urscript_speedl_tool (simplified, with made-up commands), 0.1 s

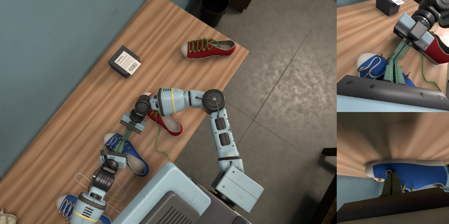R -198 1123 84, -47 56 -68, 86 13 -49, 2. L -210 1093 54, 19 65 74, 98 -10 -17, 3. Base. Camera 1175, 1 98 19, 100 -1 0

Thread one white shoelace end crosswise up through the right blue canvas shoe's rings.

right: speedl(in_tool([0.000, 0.000, 0.000, 0.00, 0.00, 0.00]), a=5)
right: rq_move(254)
left: speedl(in_tool([0.000, 0.000, 0.000, 0.00, 0.00, 0.00]), a=5)
left: rq_move(255)
set_base([0.000, 0.000, 0.00])
